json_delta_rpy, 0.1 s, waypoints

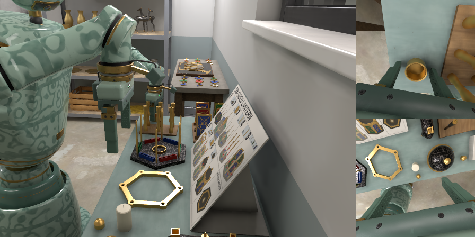R 483 -377 257, 1 -1 -100, 0 -100 1, 110. L 474 313 22, 0 1 -100, -22 -98 -1, 63. Base. Camera 623 -908 516, -3 92 -38, 100 4 3

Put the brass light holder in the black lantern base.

{"right": {"position": {"x": -0.8, "y": -0.1, "z": -0.9}, "rotation": {"roll": 0.3, "pitch": 0.4, "yaw": 0.0}}, "left": {"position": {"x": 0.1, "y": 0.0, "z": -0.1}, "rotation": {"roll": 0.0, "pitch": -0.1, "yaw": 0.5}, "grip": 0.43}, "base": {"forward": -0.1, "left": 0.1, "turn_left": 0.0}}
